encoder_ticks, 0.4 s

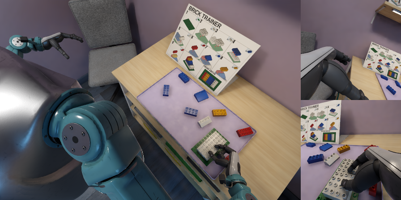R joints -45 49 27 69 -31 50 129, 229 -555 46, 33 66 -67, 90 -44 0, 13, tips 15 27 124, 16 66 125, 7 43 74. L joints -14 33 17 119 95 -53 13, 386 232 220, 5 -91 -41, -100 -2 -8, 96, tips 15 12 123, 21 -106 124, 4 -106 125. Torso joints 357. Base. Camera 22 -382 748, 41 24 -88, 41 -91 -5
1536,2602,2356,2831,1695,2614,3519,13,15,27,124,16,66,125,7,43,74,1888,2428,2237,3405,3126,1440,2200,96,15,12,123,21,-106,124,4,-106,125,357,0,0,2048

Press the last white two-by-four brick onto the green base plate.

1563,2598,2336,2801,1693,2626,3506,13,15,27,124,15,67,125,7,43,74,1889,2428,2236,3405,3124,1441,2201,96,15,12,123,21,-106,124,4,-106,125,357,0,0,2048
